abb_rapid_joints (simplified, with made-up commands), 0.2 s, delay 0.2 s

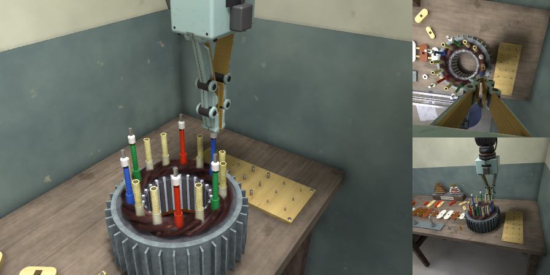R joints 9 37 98 0 45 -9, 809 -130 254, 0 0 -100, 0 -100 0, 5. Torso joints 166. Camera 467 335 565, 52 -67 -52, -79 -61 -1
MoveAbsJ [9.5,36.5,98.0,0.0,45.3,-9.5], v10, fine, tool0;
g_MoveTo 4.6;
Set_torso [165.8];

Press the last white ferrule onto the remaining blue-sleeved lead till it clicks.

MoveAbsJ [9.5,36.3,98.1,0.0,45.4,-9.5], v10, fine, tool0;
g_MoveTo 19.8;
